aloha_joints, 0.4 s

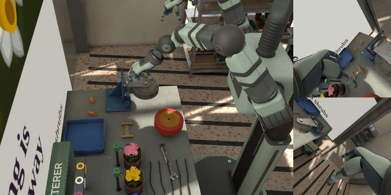R joints 153 1 -81 122 -68 -18 -35, 343 -444 275, 0 0 -100, 100 1 0, 52, tips 13 -7 104, 13 78 106, 5 37 62, -8 33 55. L joints 145 -10 53 95 51 -15 18, 499 -47 244, 0 0 -100, -100 -7 0, 51, tips 13 7 104, 13 -77 103, 5 -37 63, -8 -34 56. Torso joints 763. Base. Camera 524 860 1082, -4 -69 -72, -100 4 2
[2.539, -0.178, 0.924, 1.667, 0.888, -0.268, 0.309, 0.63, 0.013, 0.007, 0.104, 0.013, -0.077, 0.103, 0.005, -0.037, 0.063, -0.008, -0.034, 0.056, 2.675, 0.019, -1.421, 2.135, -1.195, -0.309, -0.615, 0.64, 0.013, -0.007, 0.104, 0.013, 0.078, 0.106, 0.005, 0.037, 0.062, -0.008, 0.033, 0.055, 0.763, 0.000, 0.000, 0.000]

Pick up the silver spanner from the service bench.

[2.570, -0.145, 0.925, 1.806, 1.033, -0.289, 0.590, 0.42, 0.013, -0.003, 0.098, 0.014, -0.062, 0.091, 0.005, -0.037, 0.063, -0.008, -0.033, 0.056, 2.653, 0.013, -1.378, 2.146, -1.204, -0.291, -0.649, 0.39, 0.013, 0.007, 0.105, 0.013, 0.061, 0.106, 0.005, 0.037, 0.062, -0.008, 0.034, 0.055, 0.763, 0.000, 0.000, 0.000]
